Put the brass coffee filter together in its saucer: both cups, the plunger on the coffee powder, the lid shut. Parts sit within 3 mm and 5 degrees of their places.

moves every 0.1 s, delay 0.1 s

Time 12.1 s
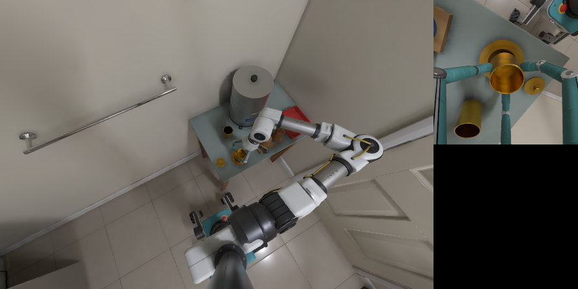C570 R533729318483598497411483457052t500468698i529517699m473516699e629649292

R498499500
hold
R498499500
hold
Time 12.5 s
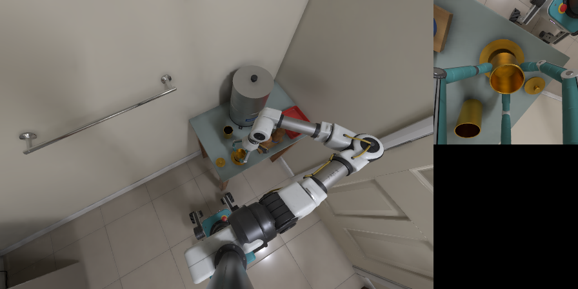C570 R533729318483598497411483457052t500468698i529517699m473516699e629648292

hold
hold
R499502499
R499505499501500499500
R499509500
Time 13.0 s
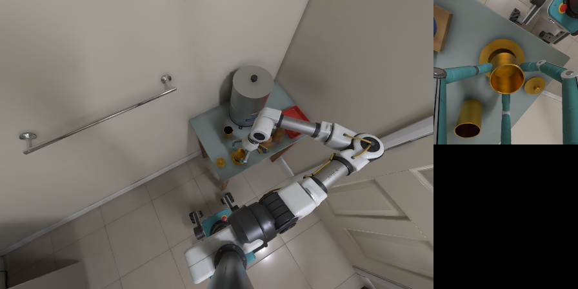C570 R533730318483598497411483457052t500468698i529517699m473516699e629648293

R499509500
R499509500
R499508499
R498507499
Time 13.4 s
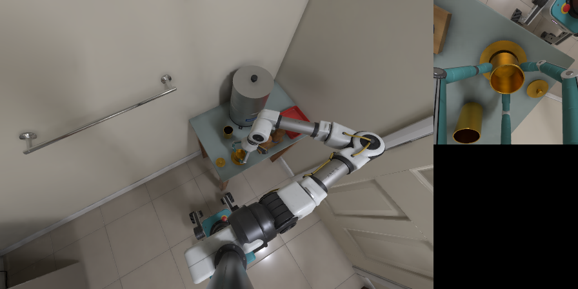C570 R533733318484599497411484457052t500468698i529517699m473516699e628645294

R498507499
R499505499
R499504499
hold
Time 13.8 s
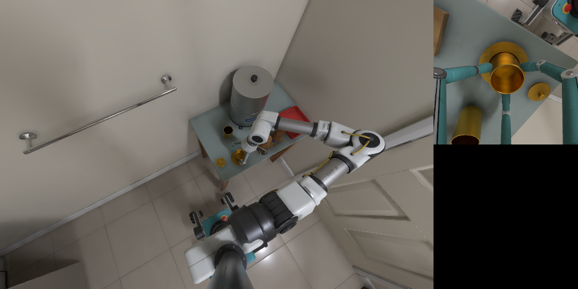C570 R533736318484599497411484457052t500468698i529517699m473516699e628644295

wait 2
R499500499t500509498i486492496m514492496
R499499499t500499500i500499500m500500501
Ri501500500m499500500
R499497499t500499500i501501500m499501500
R499491499t500498500i501501500m499501499
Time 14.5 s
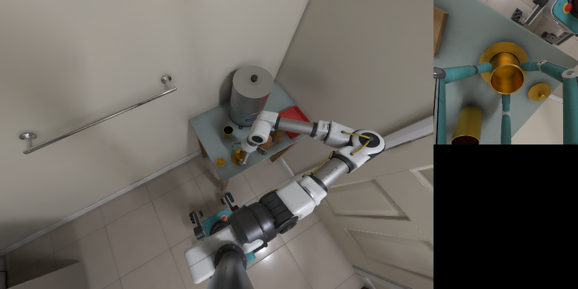C570 R533736318484599497411484457055t500467698i530518699m471517700e628644295

R499484499t500497500i502501500m498501500
R498476500t500491500i507503500m492504500
R498473501t500492501i507503500m492504500
R494473510501500498500t500494501e491475507
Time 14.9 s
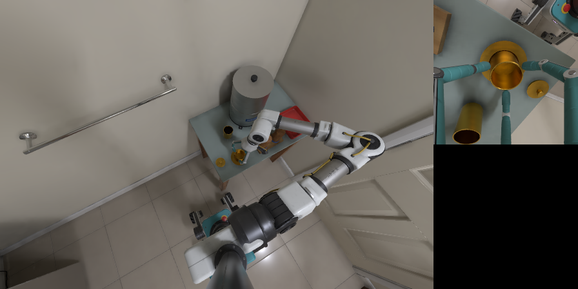C570 R533732318484599497411484457063t500462698i533520699m467519700e628645294

R488477521501500497500e479452517
R481481535501500495500e461435529
R475484546501500494500
R472487553501500493500
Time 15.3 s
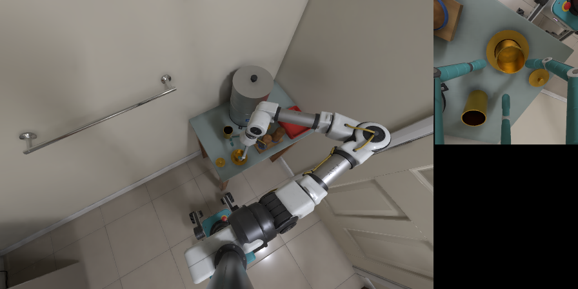C570 R531724325487599498411487457075t500456699i538522699m462522699e622631299

R470490555502500493500
R471494553502499493500
R473498549502499494500
R479503539502500496500e461496523
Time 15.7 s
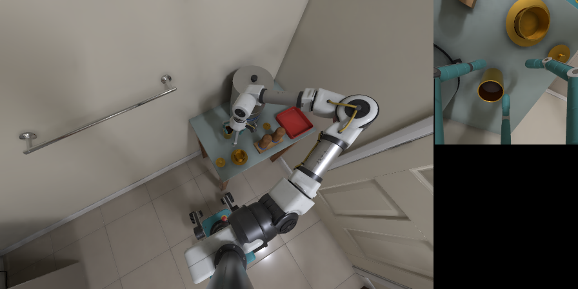C570 R523721343496600499410496457075t500456699i538522699m462522699e601614311

R486506527
R493506514501500499500
hold
hold
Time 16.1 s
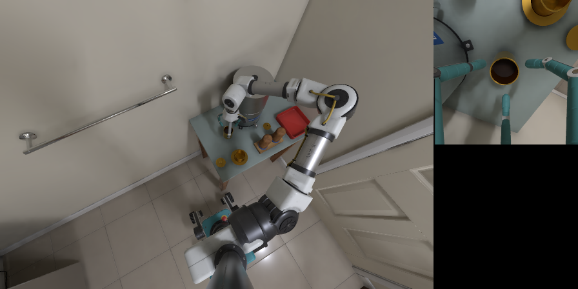C570 R518723354500600500410500456075t500456699i538522699m462522699e590612317

hold
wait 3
R500498498
R501498497
hold
